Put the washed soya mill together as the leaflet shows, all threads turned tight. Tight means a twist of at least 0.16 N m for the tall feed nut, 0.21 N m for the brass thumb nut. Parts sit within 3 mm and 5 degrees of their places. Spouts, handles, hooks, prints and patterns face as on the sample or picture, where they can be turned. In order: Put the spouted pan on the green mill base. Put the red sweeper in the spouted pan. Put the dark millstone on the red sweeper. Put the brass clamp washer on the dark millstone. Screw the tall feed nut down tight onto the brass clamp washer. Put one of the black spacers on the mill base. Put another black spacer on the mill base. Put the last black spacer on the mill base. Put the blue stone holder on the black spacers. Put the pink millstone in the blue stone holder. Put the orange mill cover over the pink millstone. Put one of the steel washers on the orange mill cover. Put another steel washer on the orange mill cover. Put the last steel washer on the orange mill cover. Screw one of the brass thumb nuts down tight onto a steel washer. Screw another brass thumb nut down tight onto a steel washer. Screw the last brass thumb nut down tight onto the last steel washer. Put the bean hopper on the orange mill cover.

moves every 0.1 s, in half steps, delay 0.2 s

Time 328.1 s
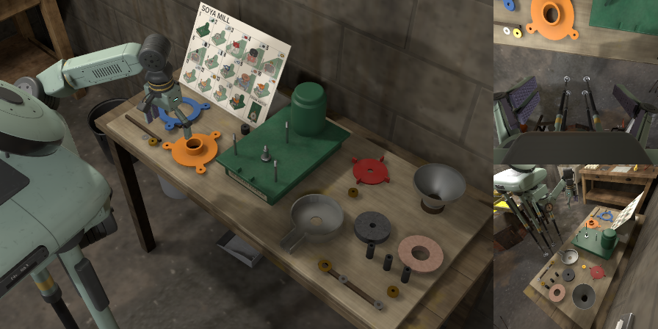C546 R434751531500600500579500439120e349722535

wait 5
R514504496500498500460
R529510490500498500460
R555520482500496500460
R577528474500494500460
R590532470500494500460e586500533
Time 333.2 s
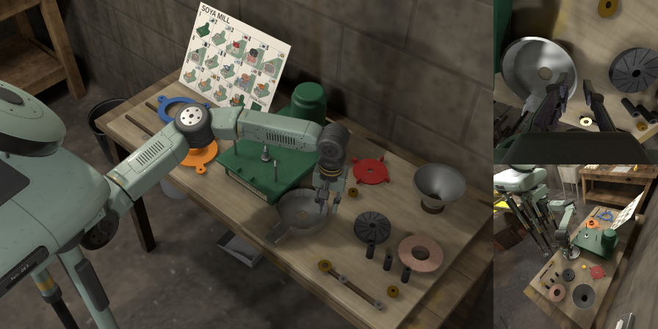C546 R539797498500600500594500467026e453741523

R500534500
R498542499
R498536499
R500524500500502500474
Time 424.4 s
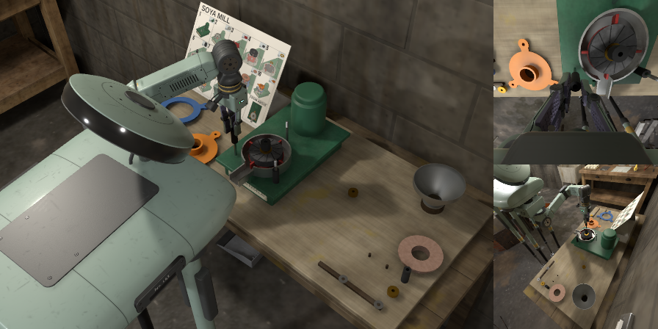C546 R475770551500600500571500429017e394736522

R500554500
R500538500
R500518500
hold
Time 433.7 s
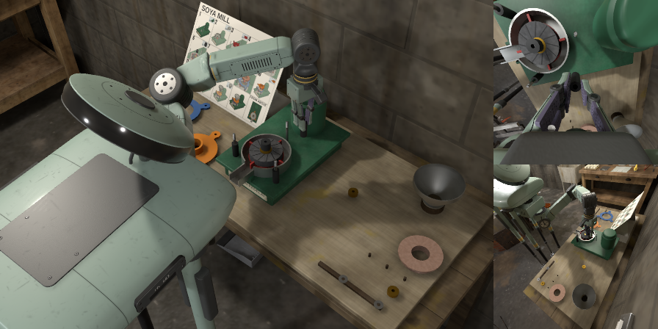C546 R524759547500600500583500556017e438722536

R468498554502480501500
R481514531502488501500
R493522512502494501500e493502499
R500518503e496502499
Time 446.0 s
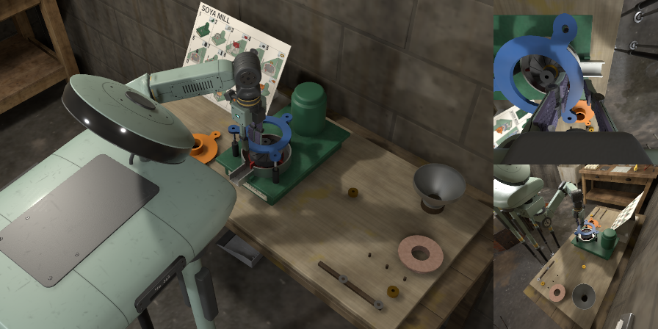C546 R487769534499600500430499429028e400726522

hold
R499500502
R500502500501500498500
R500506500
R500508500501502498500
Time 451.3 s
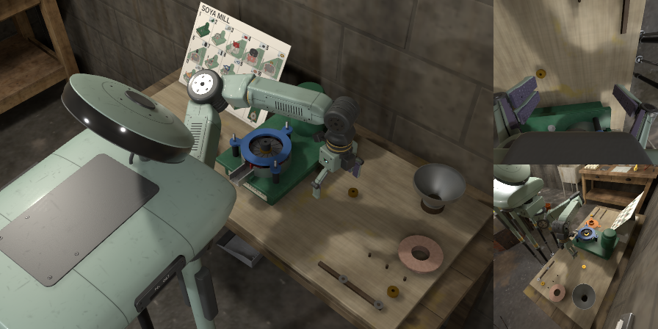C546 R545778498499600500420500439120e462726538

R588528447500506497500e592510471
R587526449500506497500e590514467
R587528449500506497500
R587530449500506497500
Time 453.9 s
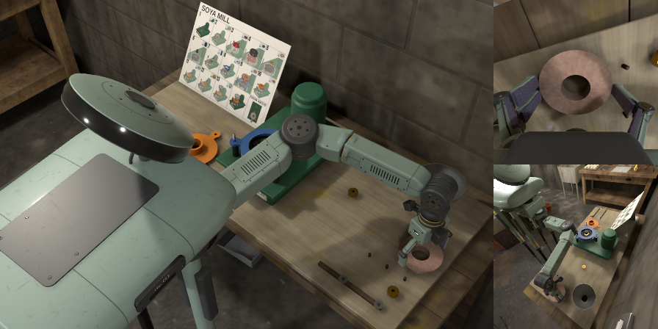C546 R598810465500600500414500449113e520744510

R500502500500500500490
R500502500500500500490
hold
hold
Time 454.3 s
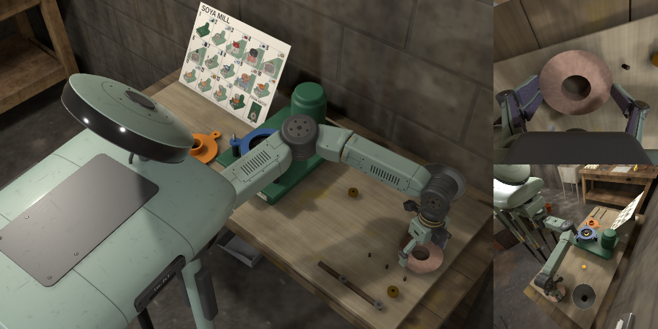C546 R598810465500600500414500449110e520744510

hold
R498488503
R491472508
R473458522
R452452536e454476542
R435452553e438476556
R427456560
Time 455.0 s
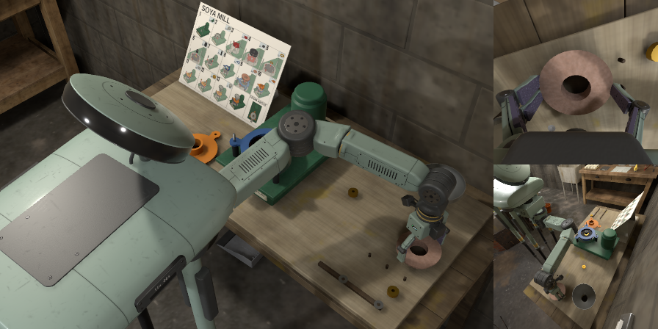C546 R596805467500600500414500449110e517741513

R422458563
R420458562
R422458560
R420458562
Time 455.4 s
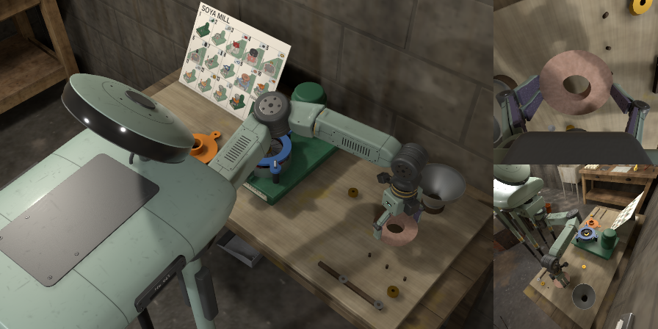C546 R580796480501600500414501449110e501735526

R423458562
R421456565e407488531
R422458563e408494527
R422458563e408490519
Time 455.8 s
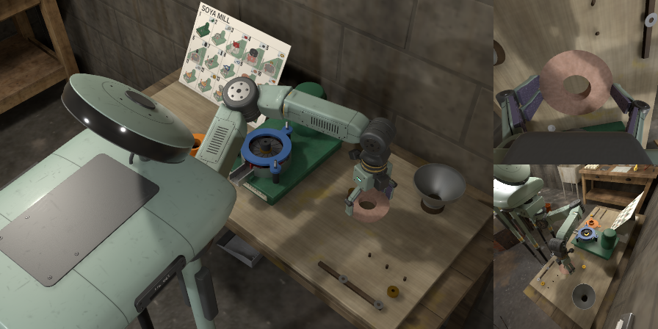C546 R563787493501600500414501449110e482729534

R423458562e409492515
R422458560
R423460562
R421460565
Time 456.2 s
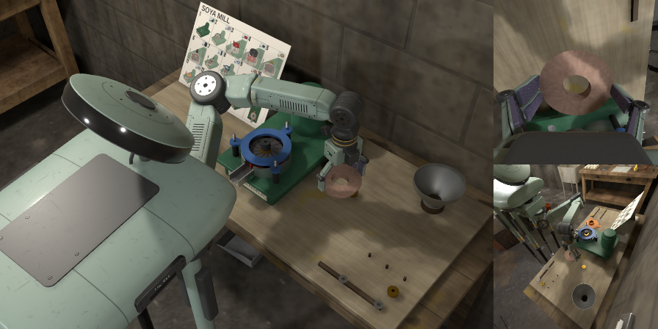C546 R545778507501600500414501449110e461728539

R420466562
R419470564e416514497
R418476565e420522495
R417482570
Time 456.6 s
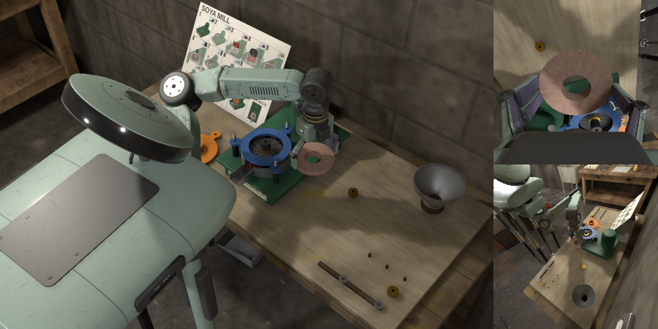C546 R528770521500600500414501449110e441728539

R417490570
R421496565e420492470
R433500552e432488470
R452504538
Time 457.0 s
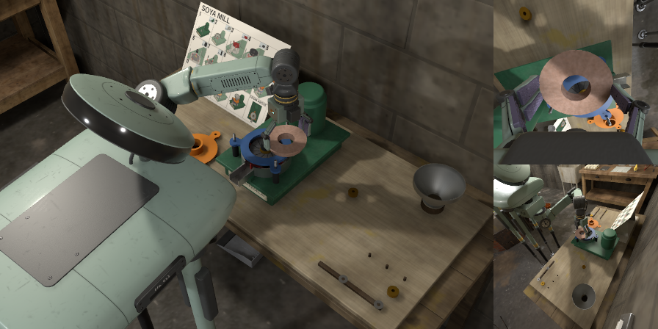C546 R510767536500600500414500449110e424732537

R471522523
R484542513
R495542503
R499532502
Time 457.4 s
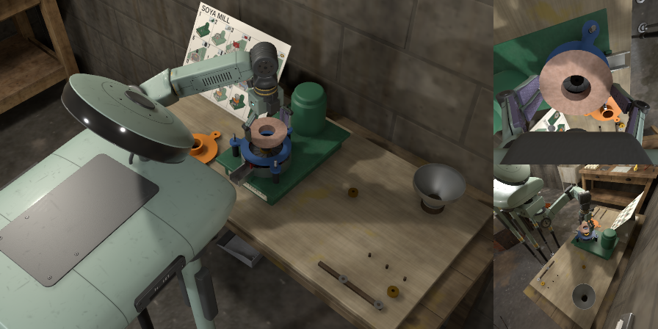C546 R499769545500600500414500449110e413733533

R500518500
hold
hold
hold
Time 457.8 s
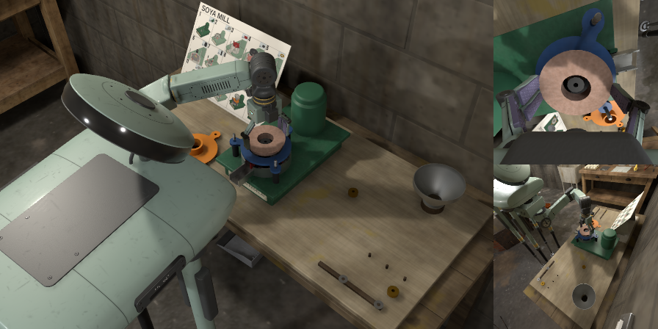C546 R498777545500600500414500449110e411736533

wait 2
R500500500
R500504500
R500506500
R500508500
R501508498
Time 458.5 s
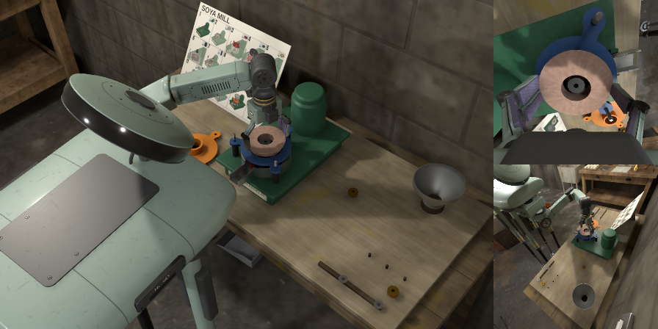C546 R498777545500600500414500449110e411737533

R500510497
R498510499
R499508502
R500508500
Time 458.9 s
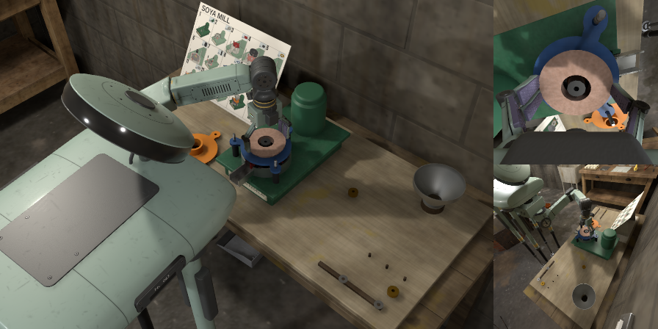C546 R498780545500600500414500449110e411738534

R500508500
R500504500
hold
hold
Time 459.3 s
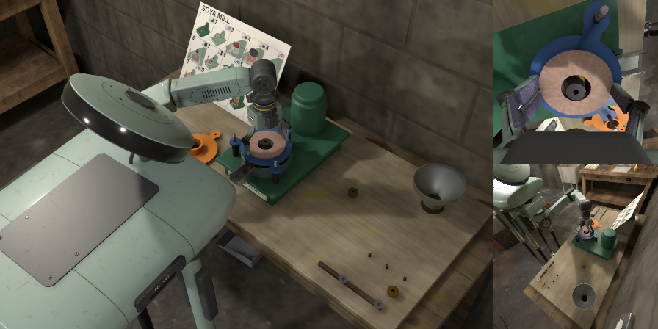C546 R498782545500600500414500449110e410739534

R500502500500500500510
hold
hold
hold
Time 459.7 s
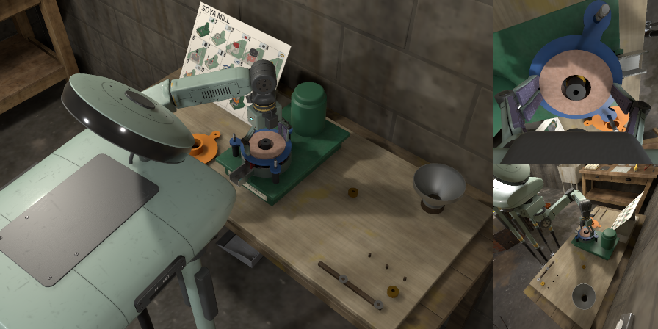C546 R498782545500600500414500449114e410739534

hold
hold
R500486500
R499472502
R491458505500502500500
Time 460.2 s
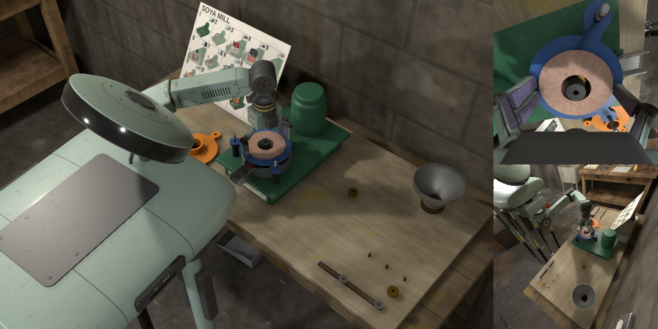C546 R498782545500600500414500449120e410739534

R476450511500504500460
R457454519500506500460
R443466527500508500460e460476466
R440480531500508500461e457480464
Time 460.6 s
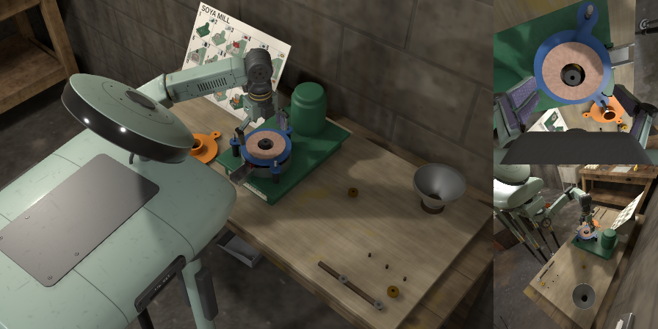C546 R495773547500600500413500451119e409735532

R442492531500506500500
R437512532500508500500e457506471
R426528536502510501500e450500460
R421538539502510501500e450514463
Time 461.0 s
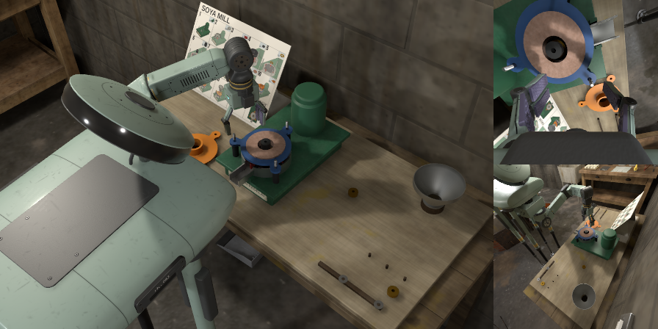C546 R482769553501600500410501456088e400733525

R419542541500510500500e454528468
R421544539500510500500e459510462
R418544540500510500500e461508462
R417544541502510501500
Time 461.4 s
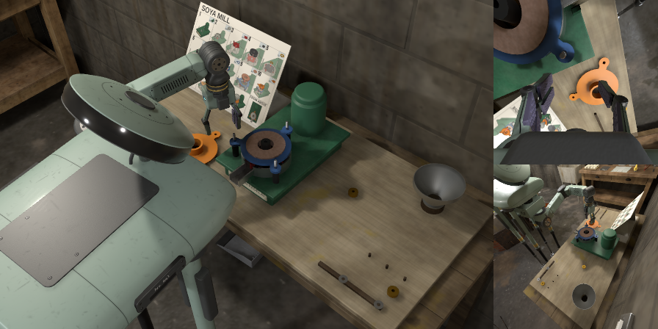C546 R464778562501600500407501464078e389737518

R421544539502510501500
R430544534500508500500
R446542526500506500500
R469538516502504501500
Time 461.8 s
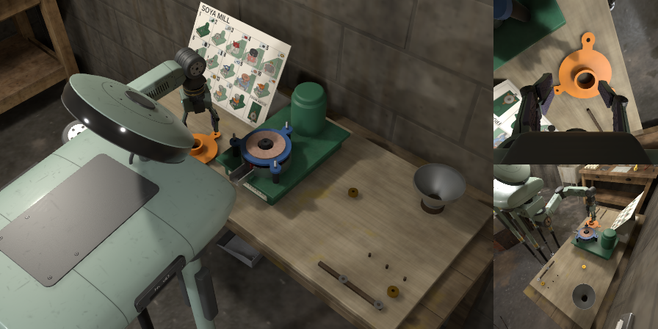C546 R446788571501600500404501471078e381741511

R489530507
R498516499
hold
R500500500
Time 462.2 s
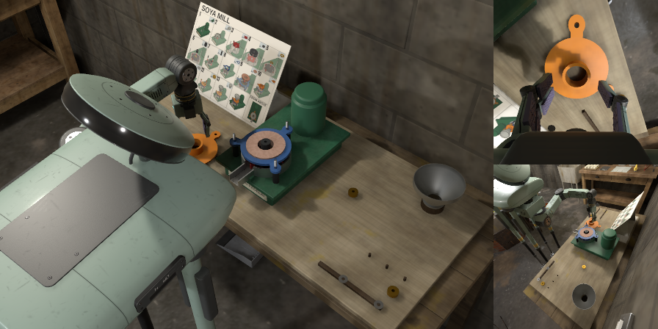C546 R441795574501600500404501473078e379746509

hold
R502502501
R500508500
R500518500499500502500
R500532500
R500542500
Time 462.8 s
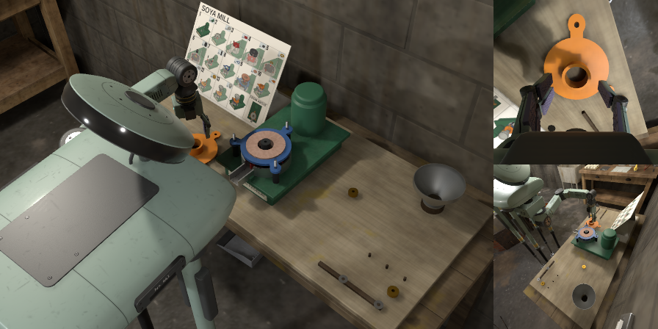C546 R440796574500600501404500473078e378747509

R498536499
R500522500500500500460
R500512500500500500460
R500506500500500500460
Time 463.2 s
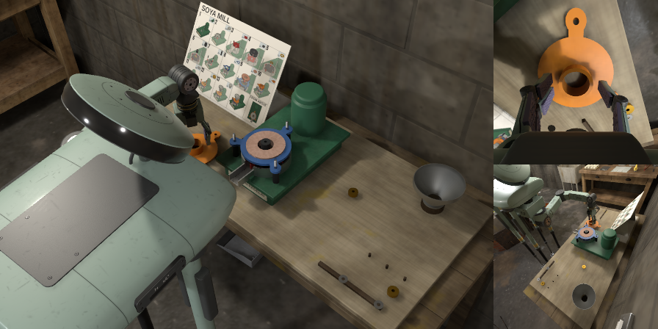C546 R440804574500600500404500473078e378750509

R500502500500500500460
R500500500500500500460
R500500500500500500460
R500500500500500500490
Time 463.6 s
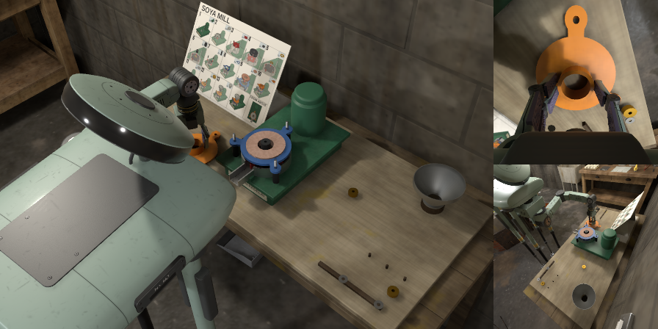C546 R440805574500600500404499473059e378751509

R500500500500502500490
R501500498500502500490
hold
R500500500
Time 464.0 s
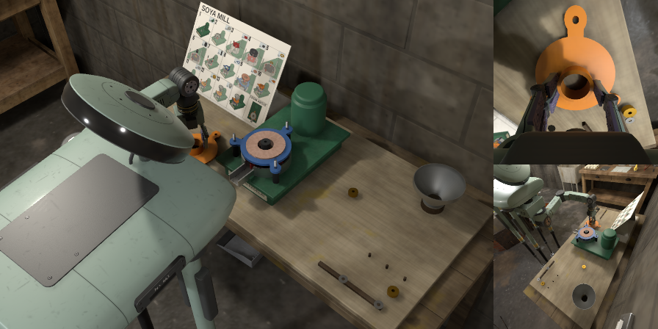C546 R440805574500600500404499473059e378751509

hold
R500498500
R502486501
R504468498
R513440493
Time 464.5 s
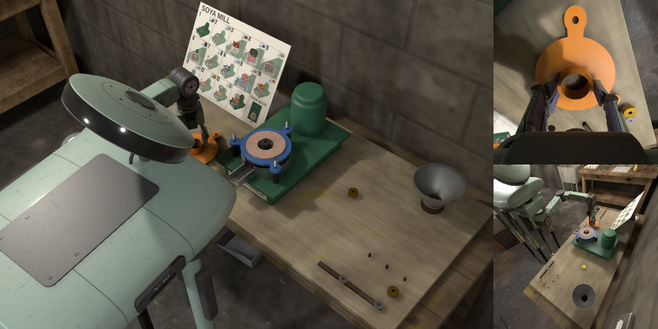C546 R440805573500600500404499474058e378751509

R526416487
R534404483
R538400481e523452510
R540402481e526456513
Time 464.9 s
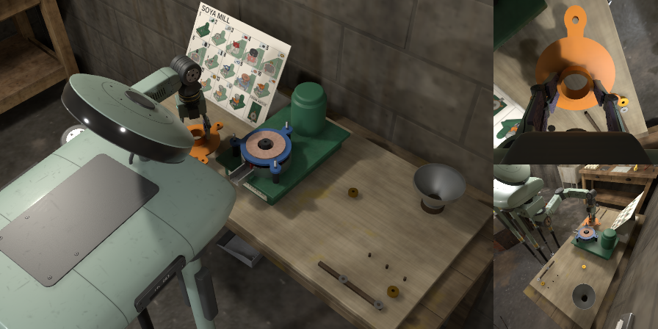C546 R444791572500600500404500474058e380745510

R543402481
R554414474
R567426466
R579448461
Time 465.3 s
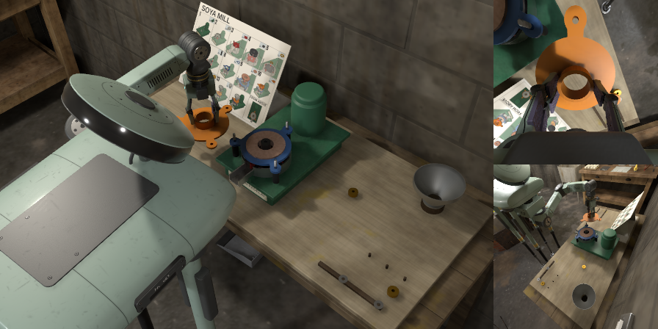C546 R454770567499600500404499474058e385734512

R587466457e545478530
R592482455e546488536
R596492453e552494541
R596496453e557494540
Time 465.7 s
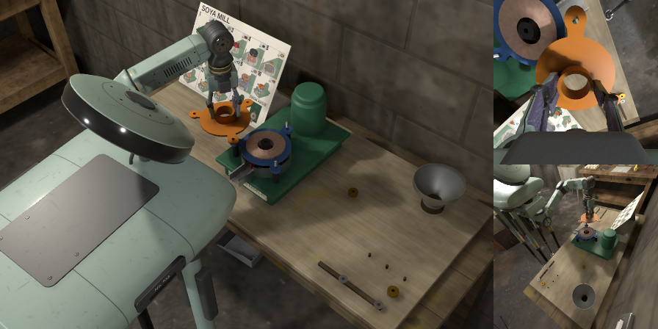C546 R471760558499600500404499474058e394726517

R592500455e559486531
R577504461
R556510471
R532518485
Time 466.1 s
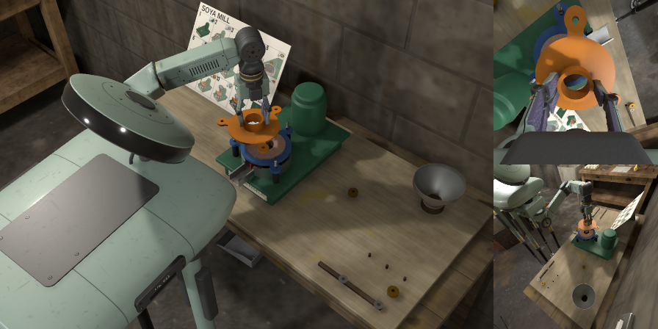C546 R492760548499600500404499474058e407723525

R512524494
R503516500
hold
hold
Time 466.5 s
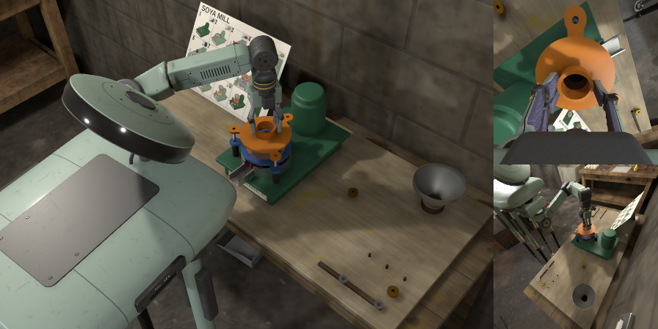C546 R498764545499600500403499474058e412722527

hold
R497498500
R497502500
R497504500
R498508499
R500508500
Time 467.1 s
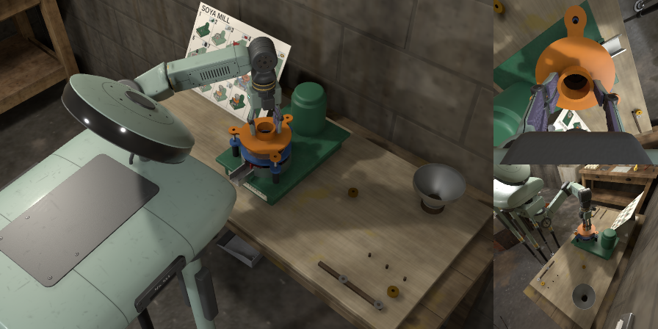C546 R498765545500600500404500474058e412723528

R500508500
R500508500
R500508500
R498508499
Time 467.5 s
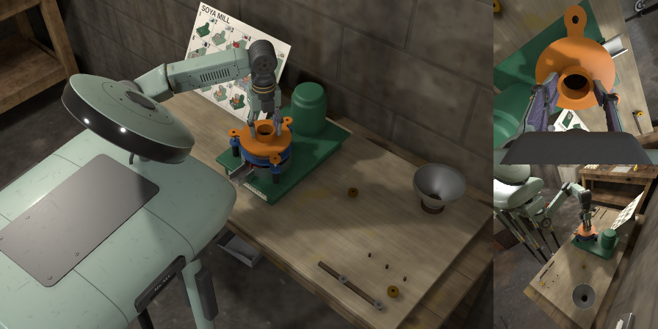C546 R498767545500600500404499474058e411724528

R498508499
R500510500
R500510500
R502506501
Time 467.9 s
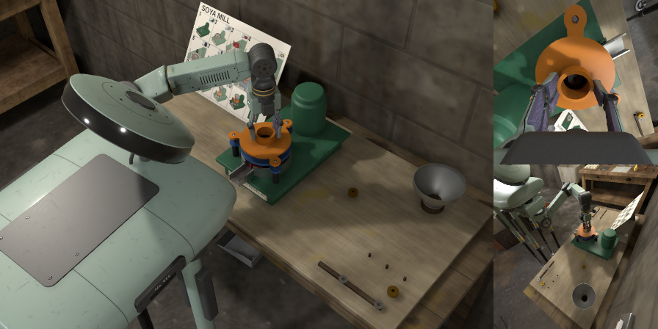C546 R498770545500600500404500474058e411725528

R503500502
R500498500
R496498499500500500500
R497498498
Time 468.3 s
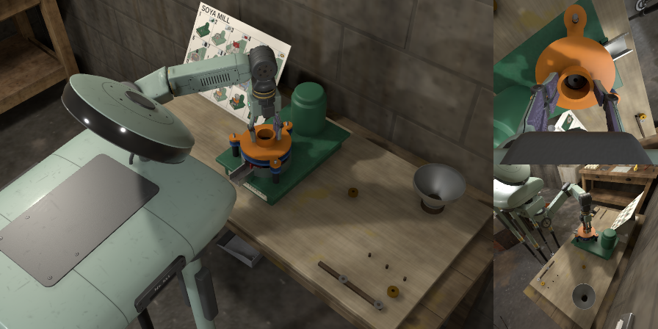C546 R498772545499600500404499474058e411726529

R501496496
R502500497
R501504498
R500508500
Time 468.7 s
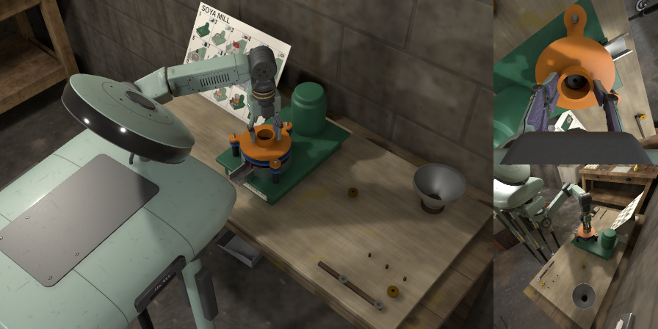C546 R498772545500600500404500473058e410726528

R499506502
R499502502
hold
hold
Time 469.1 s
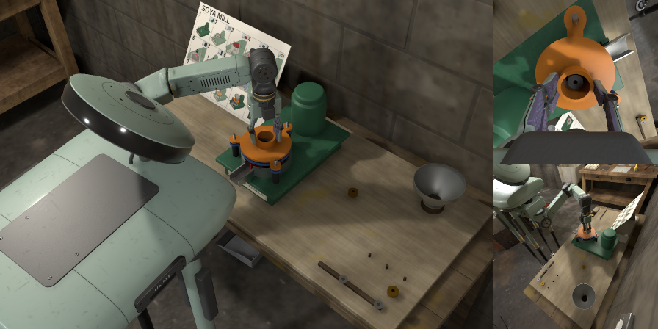C546 R498773545500600500404499474058e410726529

R500502500500500500511
hold
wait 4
R500500500
hold
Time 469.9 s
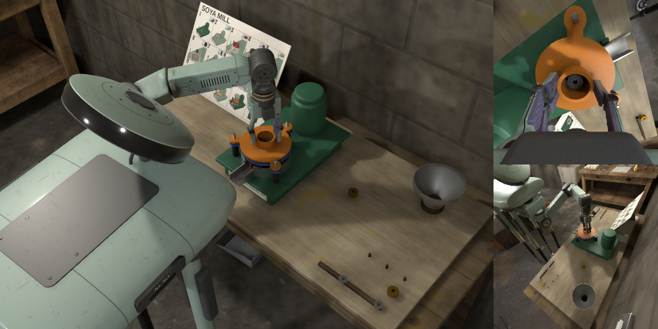C546 R498774545500600499404499474061e410726529

hold
hold
R501486498
R502472494500504500500
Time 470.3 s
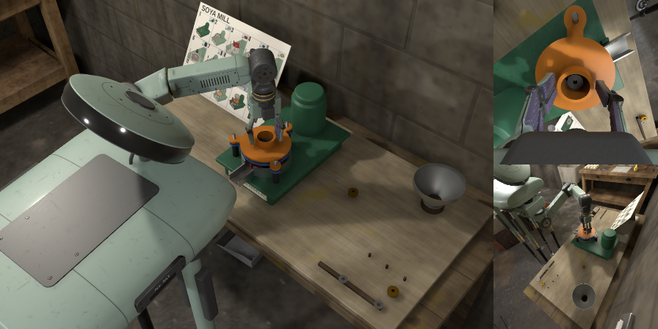C546 R498774545500600499404499474070e410726529

R509464482500514500500
R517466465500528500466
R529480441500546500500
R538498423499558502500
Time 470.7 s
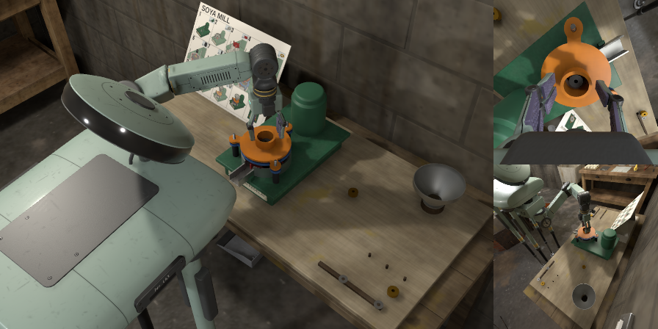C546 R499768542500600500402500481070e412724528

R543508417499564502500e543516529
R544510415498568499500
R543514414498568499500
R541518413500566500500
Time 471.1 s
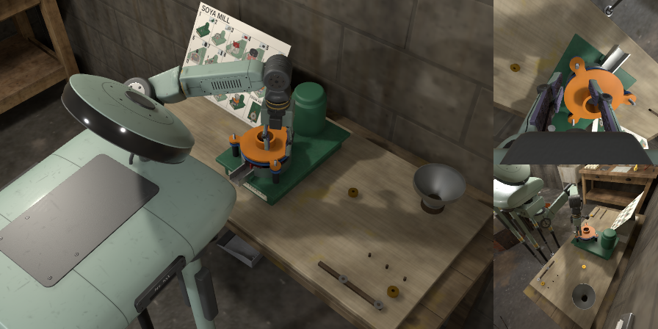C546 R508767526499600500403499526041e419725532

R543522414500566500500
R543524414498568499500
R543528414497566500500
R541532415497566500500
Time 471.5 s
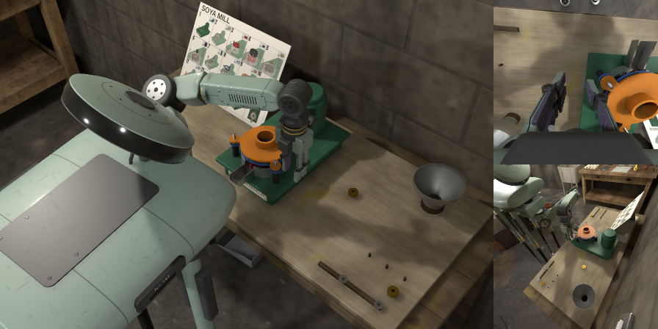C546 R517771506499600501429499571036e433728538

R543534414498566499500e597526513
R543534414498566499500
R544534412498568499500
R543534414498568499500
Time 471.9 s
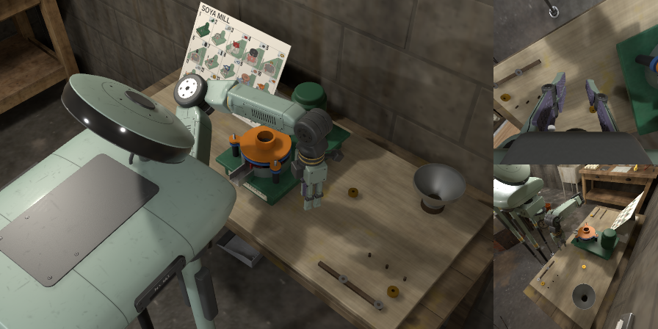C546 R526778487499600501473499596036e453732541

R543534414498566499500
R544534415498566499500
R544534412498568499500
R542532418498564499500
